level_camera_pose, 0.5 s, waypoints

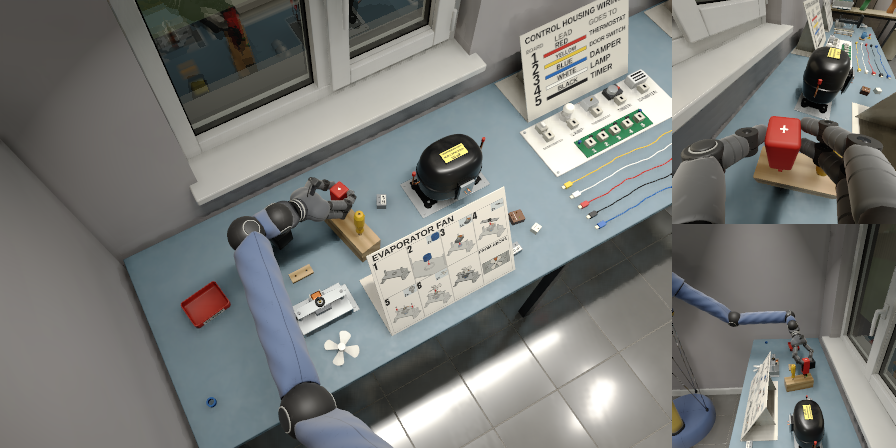R -55 1429 810, 55 58 60, 74 0 -68, 38, tips 0 -31 176, 15 30 178, -15 29 177. Base. Camera 1642, -4 89 45, 100 4 0
R486857452555558560574500432038t500500500i500500500m500500500 B500500500

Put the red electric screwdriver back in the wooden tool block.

R487857452530558575593500463023t500511497i500490498m500491498
